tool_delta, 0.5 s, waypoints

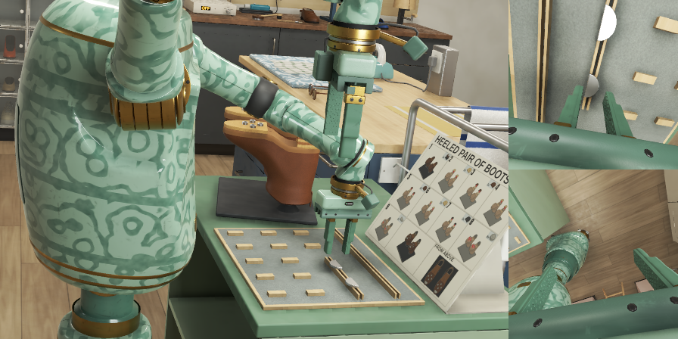R 144 270 1117, 0 100 0, 8 0 -100, 110. L 240 639 1660, -2 100 0, -96 -2 -27, 30. Base. Camera 702, 3 28 96, 99 -10 0

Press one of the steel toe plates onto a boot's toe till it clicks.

R500500500 L499499507500500500500 B500500500
